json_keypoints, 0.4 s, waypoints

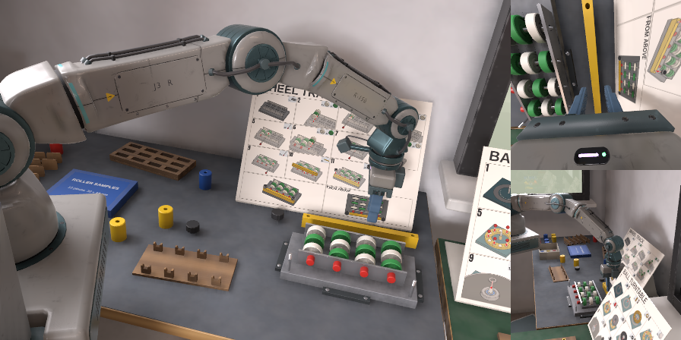R 261 -672 71, 0 0 -100, 91 -40 0, 32. Base. Camera -526 -219 648, 85 -20 -50, -19 -98 7
{"arm": {"points": [260.8, -671.6, 190.8, 237.2, -661.3, 70.7, 285.1, -682.4, 70.9]}, "base": [0.0, 0.0, 0.000]}

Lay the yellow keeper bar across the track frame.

{"arm": {"points": [268.3, -652.1, 156.6, 244.8, -641.7, 36.5, 292.6, -663.0, 36.8]}}
